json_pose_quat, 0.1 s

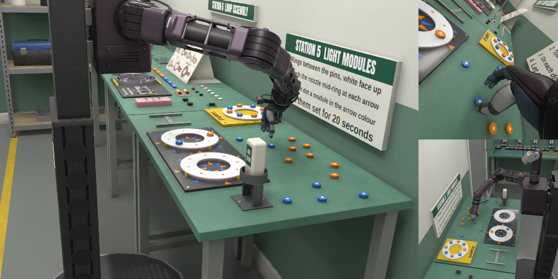R 496 -93 836, 0 0 -100, 18 98 0, 43, tips 13 11 104, 20 66 105, 6 67 105, -8 34 56, -18 33 50. Base. Camera -170 -1338 1303, 33 88 -34, 94 -34 4
{"arm": {"position": [0.496, -0.093, 0.836], "rotation": [0.001, -0.090, -0.996, 0.000], "gripper": 0.043, "thumb": [0.013, 0.011, 0.104], "index": [0.020, 0.066, 0.105], "middle": [0.006, 0.067, 0.105], "ring": [-0.008, 0.034, 0.056], "little": [-0.018, 0.033, 0.050]}, "base": [0.000, 0.000, 0.000]}

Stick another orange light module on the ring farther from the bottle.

{"arm": {"position": [0.539, -0.122, 0.831], "rotation": [-0.002, -0.090, -0.996, 0.000], "index": [0.020, 0.067, 0.106], "ring": [-0.008, 0.034, 0.055]}}
